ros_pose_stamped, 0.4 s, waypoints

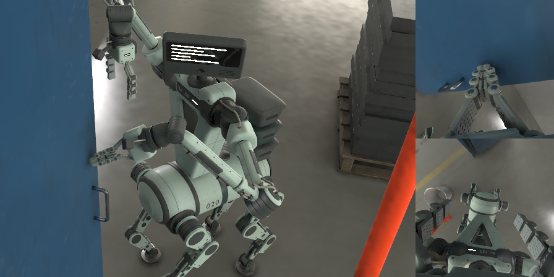R 404 49 1103, 0 0 -100, 0 -100 0, 116. L 587 264 1051, 66 -53 -53, 11 -63 77, 0. Camera 1048 1328 2015, -49 -63 -61, -82 56 8
right_pose: {position: {x: 0.4042, y: 0.0485, z: 1.1034}, orientation: {x: -1.000, y: 0.000, z: -0.001, w: 0.000}}
right_gripper: {position: 0.1160}
left_pose: {position: {x: 0.5871, y: 0.2637, z: 1.0515}, orientation: {x: 0.851, y: 0.202, z: 0.299, w: 0.382}}
left_gripper: {position: 0.0000}

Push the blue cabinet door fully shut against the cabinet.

right_pose: {position: {x: 0.4042, y: 0.0487, z: 1.1034}, orientation: {x: -1.000, y: 0.000, z: 0.000, w: 0.001}}
left_pose: {position: {x: 0.6134, y: 0.2357, z: 1.0512}, orientation: {x: 0.853, y: 0.191, z: 0.293, w: 0.386}}
